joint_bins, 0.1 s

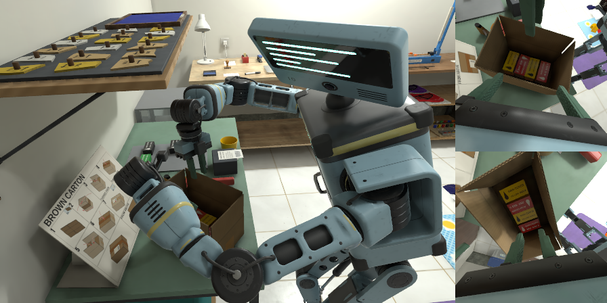R joints 118 18 -86 86 -76 93 111, 488 -30 258, -11 10 -99, -66 -75 0, 30. L joints 93 27 -51 78 -79 100 -67, 533 102 251, -24 -55 -80, -89 45 -5, 110. Torso joints 449. Base. Camera 325 745 802, 7 -85 -51, -100 -6 -4

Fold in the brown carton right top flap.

126 131 128 120 127 131 105 55 140 122 109 129 124 130 132 255 128 128 128 128
